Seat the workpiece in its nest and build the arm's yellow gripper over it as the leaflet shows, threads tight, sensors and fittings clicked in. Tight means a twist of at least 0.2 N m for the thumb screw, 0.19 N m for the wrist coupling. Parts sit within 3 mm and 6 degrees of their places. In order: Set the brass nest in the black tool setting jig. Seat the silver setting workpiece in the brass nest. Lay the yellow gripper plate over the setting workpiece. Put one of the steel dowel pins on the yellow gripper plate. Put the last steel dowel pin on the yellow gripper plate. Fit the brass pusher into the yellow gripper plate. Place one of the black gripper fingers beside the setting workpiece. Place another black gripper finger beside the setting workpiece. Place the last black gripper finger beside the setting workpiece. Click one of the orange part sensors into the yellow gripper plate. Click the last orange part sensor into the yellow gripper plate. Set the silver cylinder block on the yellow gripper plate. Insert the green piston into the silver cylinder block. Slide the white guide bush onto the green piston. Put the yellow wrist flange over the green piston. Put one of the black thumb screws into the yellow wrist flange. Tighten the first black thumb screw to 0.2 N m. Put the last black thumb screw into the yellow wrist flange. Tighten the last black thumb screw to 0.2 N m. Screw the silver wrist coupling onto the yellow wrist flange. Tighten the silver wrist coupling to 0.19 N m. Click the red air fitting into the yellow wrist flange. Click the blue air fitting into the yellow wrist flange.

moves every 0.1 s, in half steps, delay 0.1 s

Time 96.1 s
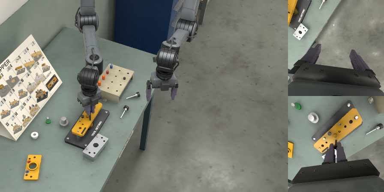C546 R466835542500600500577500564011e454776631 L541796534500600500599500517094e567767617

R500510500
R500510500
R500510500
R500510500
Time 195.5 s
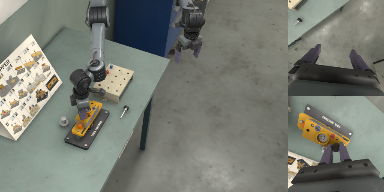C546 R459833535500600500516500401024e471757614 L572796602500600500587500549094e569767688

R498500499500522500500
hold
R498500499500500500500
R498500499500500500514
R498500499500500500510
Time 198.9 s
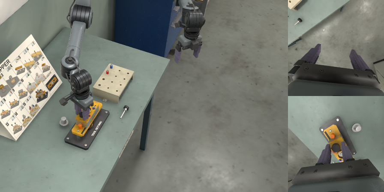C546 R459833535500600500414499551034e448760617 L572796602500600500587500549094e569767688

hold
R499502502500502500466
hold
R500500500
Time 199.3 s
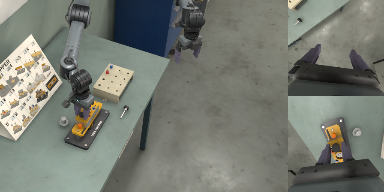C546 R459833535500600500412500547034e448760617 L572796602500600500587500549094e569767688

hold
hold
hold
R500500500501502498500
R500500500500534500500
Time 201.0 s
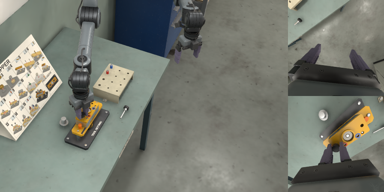C546 R459833535500600500587500550024e459765624 L572796602500600500587500549094e569767688

R500500497500598500500
R500500497499600502500
R500500497499600502500e525488481
R500500497500598500500
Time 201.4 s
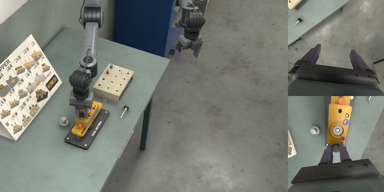C546 R459834535500600500597500475024e463763622 L572796602500600500587500549094e569767688

R500500497500598500500
R500500497499600502500
R498500496499600502500
R497500498500600500500
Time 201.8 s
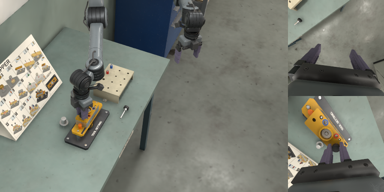C546 R459834535500600500560500420024e467761618 L572796602500600500587500549094e569767688

R497500498500596500500
R498500499500564500500
R498500499500524500500
hold
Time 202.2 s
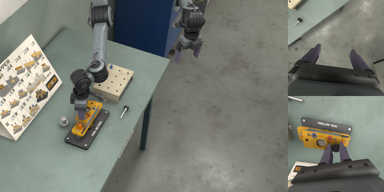C546 R459834535500600500497500400024e473756613 L572796602500600500587500549094e569767688

hold
R498500499499500502514
R498500499499500502510
hold
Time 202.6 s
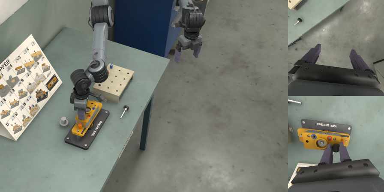C546 R459834535500600500496500400024e473756613 L572796602500600500587500549094e569767688

hold
hold
hold
hold
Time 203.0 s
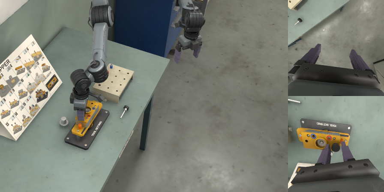C546 R459834535500600500496500400034e473756613 L572796602500600500587500549094e569767688

hold
R500500500500484500500
R500500500500444500500
R500500500500412500500
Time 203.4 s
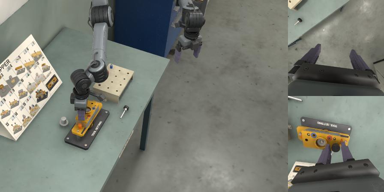C546 R459833535500600500516500401034e471757614 L572796602500600500587500549094e569767688

R499500502500402500500
R500500500500402500500
R500500500500402500500
R500500500500400500500
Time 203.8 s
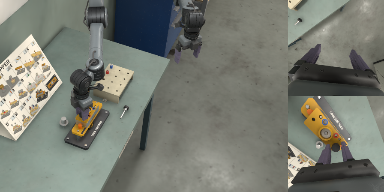C546 R459833535500600500580500440034e466762620 L572796602500600500587500549094e569767688

R500500500500400500500
R500500500501402498500
R500500500501402498500
R498500499500402500500
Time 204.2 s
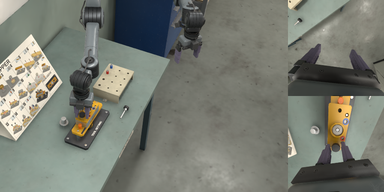C546 R459833535500600500599500514034e461764623 L572796602500600500587500549094e569767688

R500502500498402499500
R500500500498402499500
R500500500500402500500
R500500500500400500500
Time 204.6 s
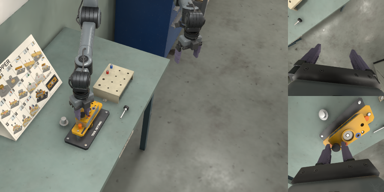C546 R459834535500600500562500579034e457765624 L572796602500600500587500549094e569767688

R500500500500400500500
R500500500501402498500
R500500500501402498500
R500498497500402500500
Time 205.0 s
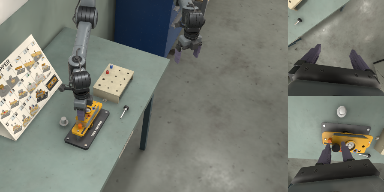C546 R459833535500600500489500599034e453764622 L572796602500600500587500549094e569767688

R500500500500402500500
R500500500501402498500
R500500500501402498500e482486481
R500500500498416499500
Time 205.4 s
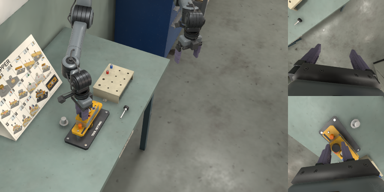C546 R459833535500600500423500563034e449761618 L572796602500600500587500549094e569767688

R499500502500456500500
hold
R501500498
R502500501500502500466
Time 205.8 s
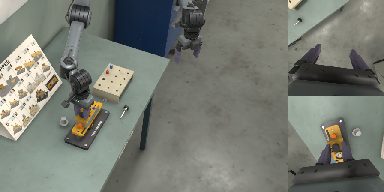C546 R459833535500600500412500547034e448760617 L572796602500600500587500549094e569767688

R500500500
hold
hold
hold
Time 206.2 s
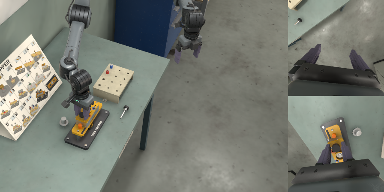C546 R459833535500600500412500547025e448760617 L572796602500600500587500549094e569767688

hold
R500500500500516500500
R500500500500554500500
R500500500500586500500
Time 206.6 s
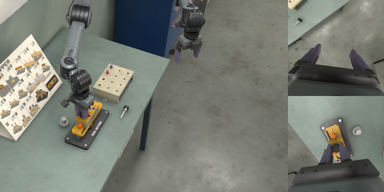C546 R459833535500600500423500563024e449761618 L572796602500600500587500549094e569767688

R500500500500598500500
R500500500500602500500
R501500498500602500500
R501500498498600499500
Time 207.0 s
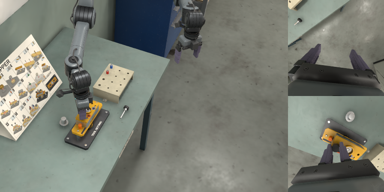C546 R459834535499600500489500599024e453764622 L572796602500600500587500549094e569767688

R501500498498600499500
R501500498500600500500
R501500498500598500500
R501500498498600499500
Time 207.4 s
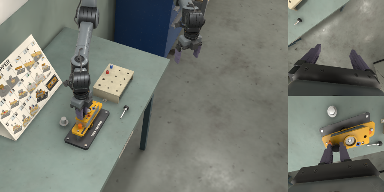C546 R459834535500600500561500579024e457765624 L572796602500600500587500549094e569767688

R501500498498600499500
R501500498500598500500
R500500497500598500500
R500500497498600499500
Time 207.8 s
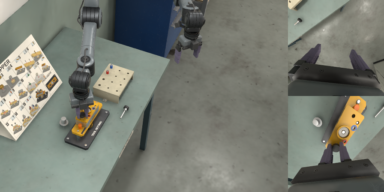C546 R459834535500600500599500514024e460765624 L572796602500600500587500549094e569767688

R500500497500600500500e525488484
R500500497500598500500
R500500497500598500500
R500500497500600500500
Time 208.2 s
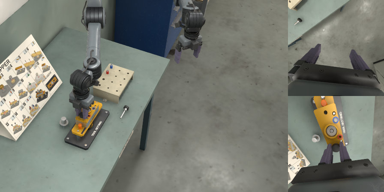C546 R459834535500600500581500441024e465762620 L572796602500600500587500549094e569767688

R500500497499600502500
R497500498499600502500
R497500498500598500500
R498500499500582500500
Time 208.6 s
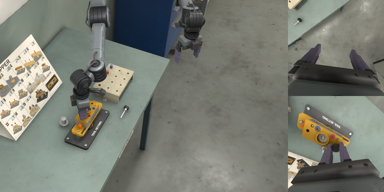C546 R459834535500600500516500401024e471757614 L573796602500600500587500549094e569767688

R498500499499544502500
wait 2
R498500499500500500514
R498500499500500500510
hold
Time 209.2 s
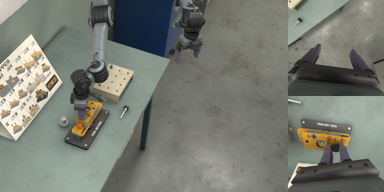C546 R459834535500600500496500400024e473756613 L572796602500600500587500549094e569767688

hold
hold
hold
R500500500500496500500
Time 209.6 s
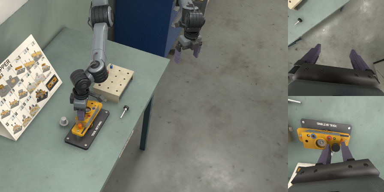C546 R459834535500600500496500400034e472756613 L572796602500600500587500549094e569767688

R500500500500464500500
R500500500500426500500
R499500502500406500500
R500500500500400500500
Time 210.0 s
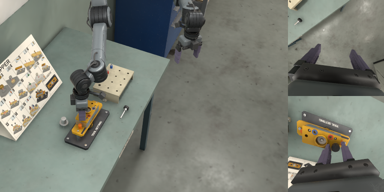C546 R459834535500600500534500406034e469759616 L572796602500600500587500549094e569767688

R502502501500400500500
R500500500498402499500
R500500500500402497500
R500500500500402500500
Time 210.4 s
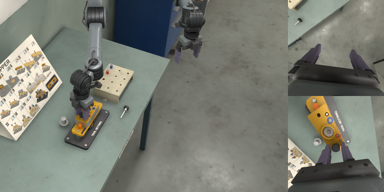C546 R459834535500600500590500457034e464763621 L572796602500600500587500549094e569767688

R500500500500400500500
R500500500500400500500
R500500500500402500500
R500500500501402498500
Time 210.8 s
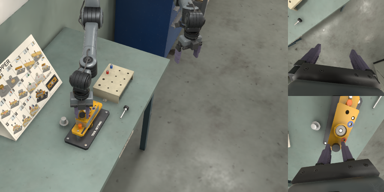C546 R459834535499600500594501533034e459765624 L572796602500600500587500549094e569767688

R500500500501402498500
R500500500498402499500
R500500500498402499500
R500500500500402500500
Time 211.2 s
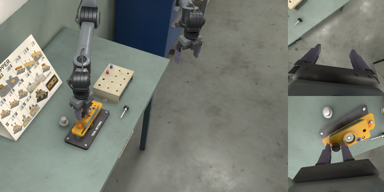C546 R459834535500600500553500585034e457765624 L572796602500600500587500549094e569767688

R500500497500402500500
R500500500501400498500
R500500500501400498500
R500500500500402500500
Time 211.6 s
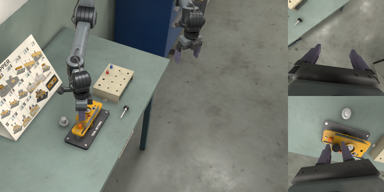C546 R459834535500600500469500595034e452763621 L572796602500600500587500549094e569767688

R500500500500402500500e482486484
R500500500501404498500
R500500500501436498500
R498498499500478500500
